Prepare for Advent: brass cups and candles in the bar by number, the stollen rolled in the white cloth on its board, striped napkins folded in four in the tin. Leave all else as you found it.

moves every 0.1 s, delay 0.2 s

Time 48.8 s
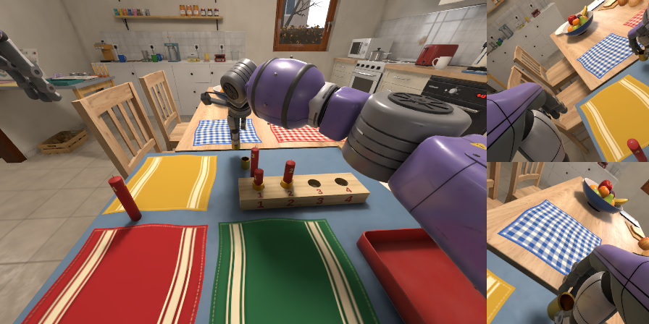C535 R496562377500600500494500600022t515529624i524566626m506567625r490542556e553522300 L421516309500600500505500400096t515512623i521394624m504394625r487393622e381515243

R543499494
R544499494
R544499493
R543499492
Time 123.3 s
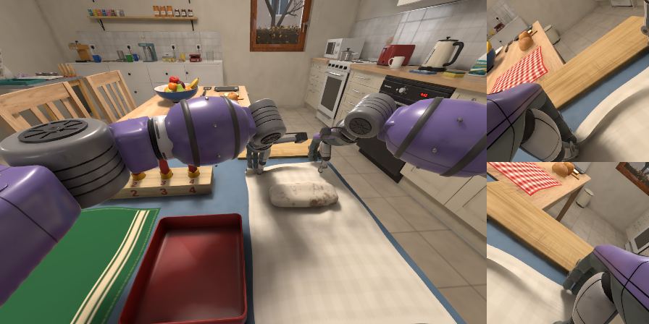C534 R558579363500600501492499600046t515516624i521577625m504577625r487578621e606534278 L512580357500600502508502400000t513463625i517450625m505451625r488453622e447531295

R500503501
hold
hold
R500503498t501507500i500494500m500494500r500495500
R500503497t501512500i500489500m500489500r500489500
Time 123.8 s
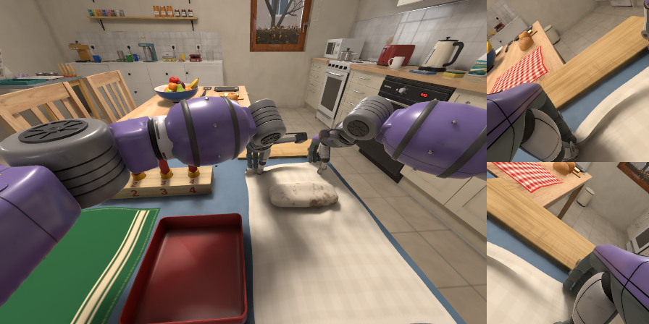C534 R558580364500600501492499600046t514516624i521577625m504577625r487578621e606534279 L512580357500600502508502400000t513463625i517450625m505451625r488453622e447531295

R501503496t501513500i500488500m500488500r500488500
R501503497t501506499i500497499m500499499r500494500e503497497
R501503497t501514497i500493498m500497499r500494500
R501503497t502522493i500489497m500494498r500495500
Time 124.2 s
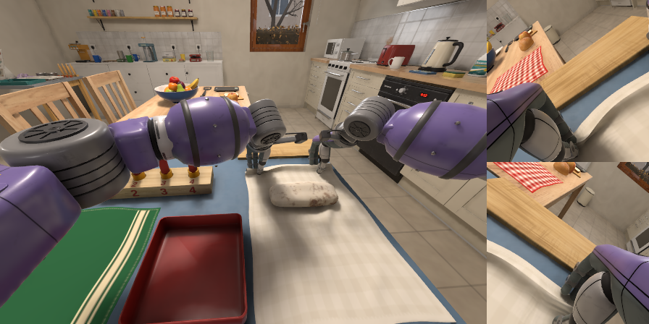C534 R559580362500600501492499600026t515525625i521566625m504567625r488566621e607534278 L512580357500600502508502400000t513463625i517450625m505451625r488453622e447531295

R500502496t502522493i500488497
R500501496m500495499r500497500
Rt500506499i500495499m500497500r500497500
Rt500502500i500497499
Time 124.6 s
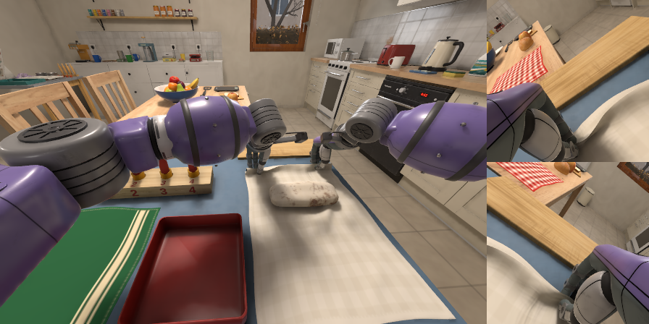C534 R559580361500600501492499600001t517544619i521557623m504561623r488561621e608533277 L512579357500600502508502400000t513463625i517450625m505451625r488453622e447531295

Rt499499501i500498500r500497500
Rt499496502m500500501r500497500
Rt499494503i500500501
Rt499494502m500501501
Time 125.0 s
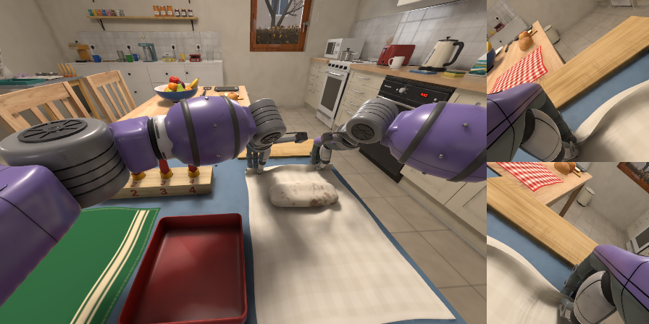C534 R559580360500600501492499600001t516542621i521557623m504559624r487558622e608533276 L512579357500600502508502400000t513463625i517450625m505451625r488453622e447531295

Rt500495502r500498500
Rt500497501m500500501
Rt500498501i500502501
Rt500499500i500501500
Rt501507498i499497499m500498499
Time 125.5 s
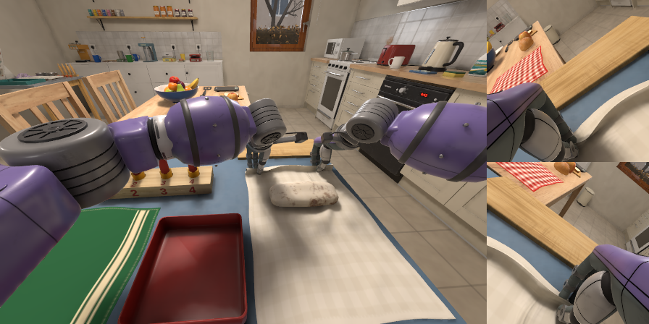C534 R559580360500600501492499600007t515536623i521558624m504559625r488555622e608533277 L512579357500600502508502400000t513463625i517450625m505451625r488453622e447531295

Rt501515495i499492497m500496498r500499500
Rt502518493i499490497m500495498
hold
Ri500491497m500497499
Rt502514494r500499500
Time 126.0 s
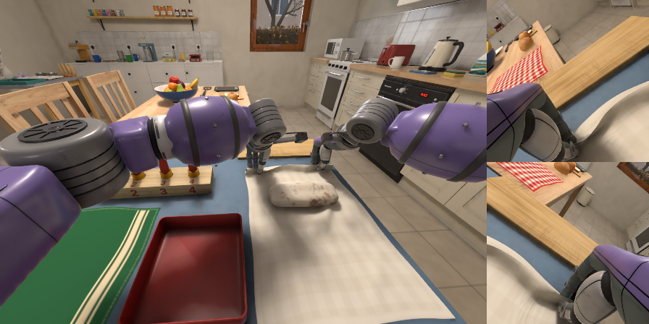C534 R559580360500600501492499600000t516542622i520556624m504555623r488554622e608533276 L512579357500600502508502400000t513463625i517450625m505451625r488453622e447531295

Ri500490496
Rt502514494m500497499r500499500
hold
R500499500 L499500500
R500495499t501515494r500499500 L499496498e499494500
R500491497501500500500 L500492496
R500487496502500500500i499489496 L500488495501500500500
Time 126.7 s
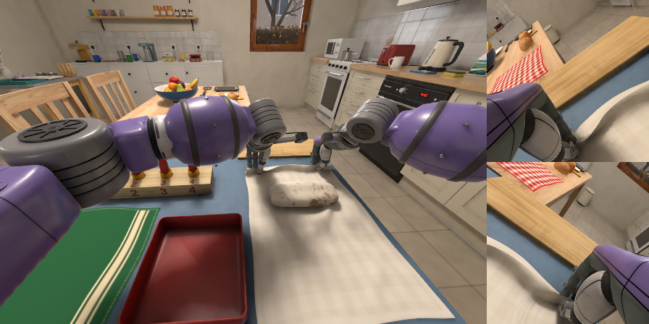C534 R559579360500600501492499600000t516543622i521556624m504554623r488553622e608533276 L512579357500600502508502400000t513463625i517450625m505451625r488453622e447530295

R500485495 L500486494
R500483494 L500483493
R500483492 L501483491
R501483491r500499500 L501483491
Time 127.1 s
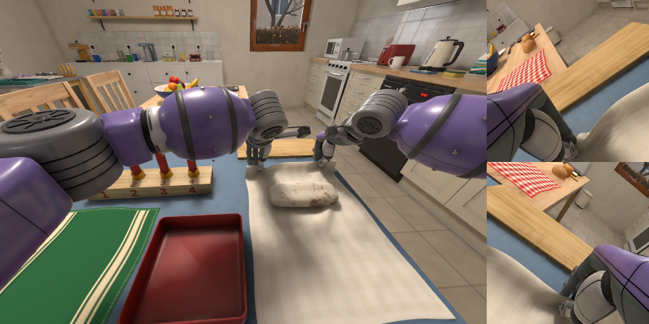C534 R559573358500600502492498600000t516543622i521556624m504554623r488552621e609531275 L512573354500600503508503400000t513463625i517450625m505451625r488453622e446527295

R501484489 L501484490
R501485488 L501485488
R501486486 L501487486
R501487486 L500487486e496488498
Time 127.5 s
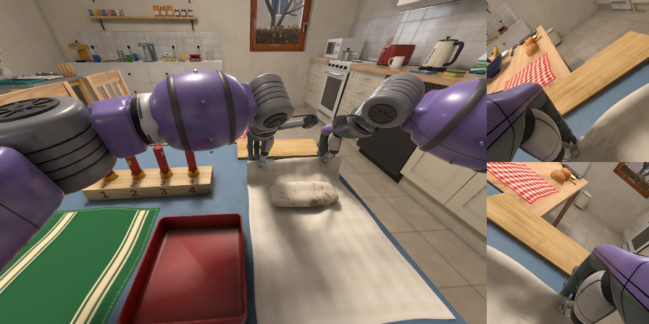C534 R559567354500600502492498600000t516543622i521556624m504554623r488551621e611529272 L513567350500600503508503400000t513463625i517450625m505451625r488453622e445524294

R501489485 L501488485
R501490484 L501490484
R501492482 L501492483
R501493482 L501493482
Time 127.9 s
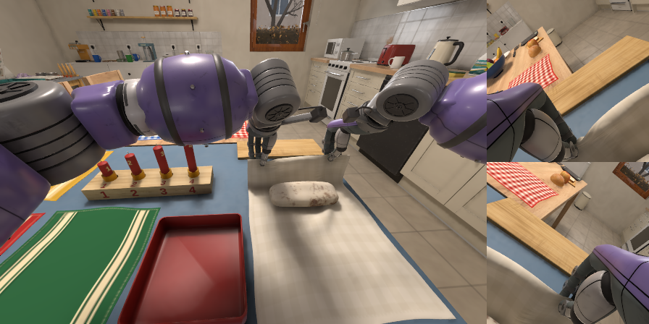C534 R560562348500600503492497600000t516543622i521556624m504554623r488551621e614528269 L513562344500600503508503400000t513463625i517450625m505451625r488453622e443520293

R501496482 L501496482
R501497482 L501497481
R501500481 L501500481
R501502481 L502502481
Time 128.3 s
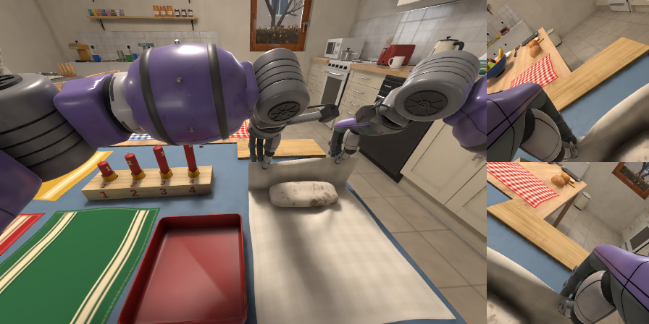C534 R560560340500600503492497600000t516543622i521556624m504554623r488551621e617527264 L514560336500600503508503400000t513463625i517450625m505451625r488453622e442518293

R501505481 L502505481
R501506482 L501506482
R501508483 L501508483e500500500
R501510485 L501510484
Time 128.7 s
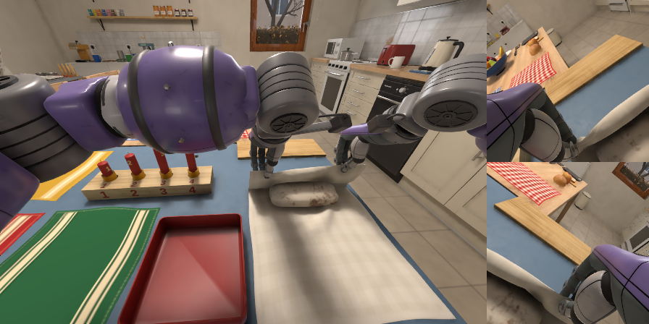C534 R561561332500600503492497600000t516543622i521556624m504554623r488551621e620528259 L514561329500600503508503400000t513463625i517450625m505451625r488453622e441519293

R501511487 L501510487
R500510489 L501510489499500501500
R501508492 L500509492
R501507494 L500507493
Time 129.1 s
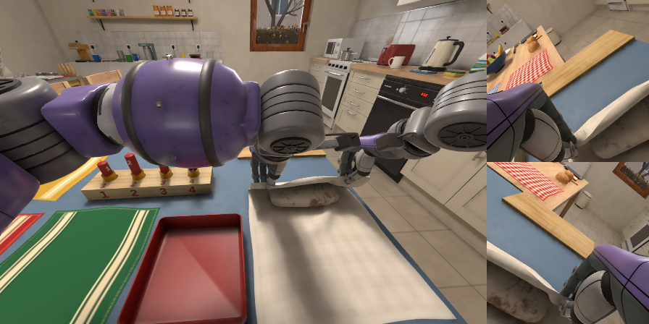C534 R561565327500600503492497600000t516543622i521556624m504554623r488551621e622529255 L515565323500600502508502400000t513463625i517450625m505451625r488453622e441520293

L500504497
R500502498t502515494
hold
R500500500i499488496m500497500
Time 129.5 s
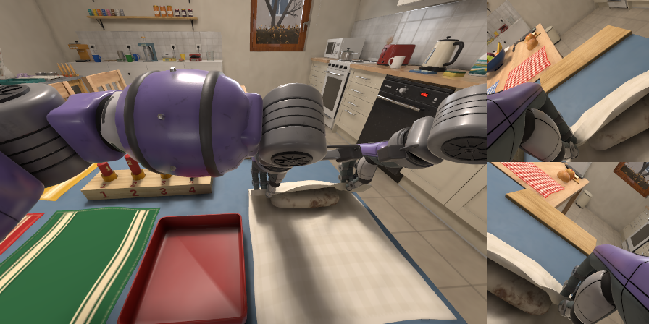C534 R561567325500600502492498600000t516543622i521556625m504554623r488551621e623530253 L515567321499600502508502400000t513463625i517450625m505451625r488453622e441521293

hold
R500501499t501508496i499493497m500501500r500504501 L500501498t503482493i503509497m500500498r499495500
R500502497t500493500i500506500m500511501r500512501 L500502497t502499498i503494500m499489500r500487501
R501502496t499481502i500515501m500513501r500515500 L500502496t501513499i502481500m500484500r499478501
R500502495t500478503i500516501m500514502r500517500 L500502495t501517500i501478499m500480500r500484500
R500503494t500485502m500510501r500511499 L501502495t500516501m500486500r501492499
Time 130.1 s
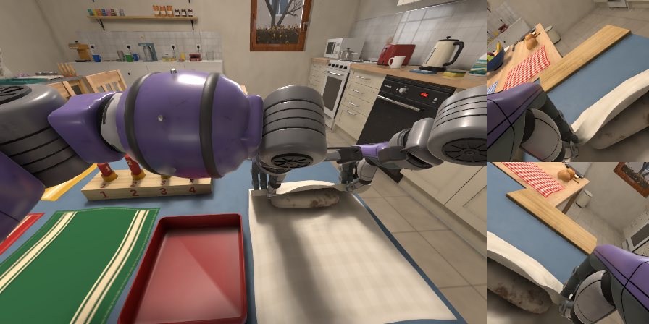C534 R562567324500600502492498600004t516540622i521558625m504560624r487559622e623530252 L515567321500600502508502400001t515462624i520448626m504445625r487445622e441521293

R500503494t500494500i500504500 L501503494t500506500i501493500r501494499
R501502493 L501502493t500501500m500498500
R501501491 L500502491
R501500490 L500500490
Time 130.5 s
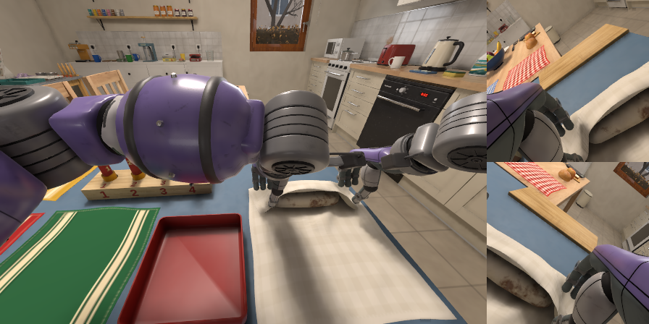C534 R562568322500600502492498600035t515522624i521572626m504572626r487572621e624530250 L515568318500600502508502400036t515479624i521428625m504428625r488430622e442522293

R500499490 L501499489
R500495491 L501495490e500491499
R501490492 L501490492e502482497
R501482495 L500482496e500477496
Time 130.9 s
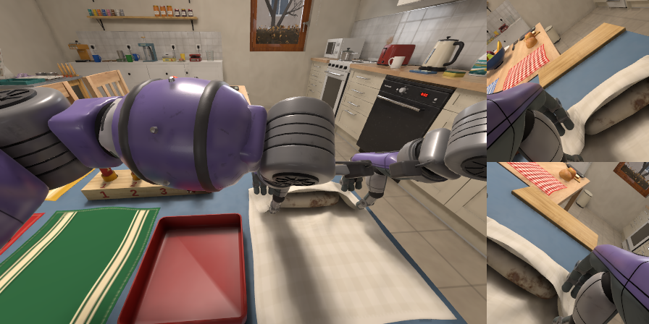C534 R562568318500600502492498600035t515522624i521572626m504572626r487573621e625530247 L516568314500600502508502400035t515478624i521428625m504428625r488428622e442521293

R500475498e499494503 L500476498500500500500e499478496
R499473504e497491509 L499473504e498482494
R499472509e496489511 L500471509
R499484507e498495509 L500483508
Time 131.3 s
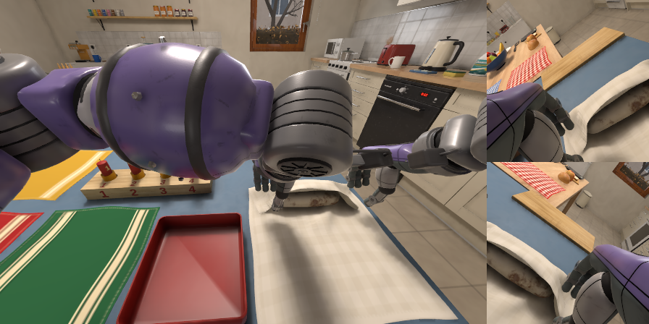C534 R562560316500600502492498600035t515522624i521572626m504572626r487573621e625527248 L516560313500600502508502400035t515478624i521428625m504428625r488428622e442511292

R500493504e499497504
hold
hold
hold
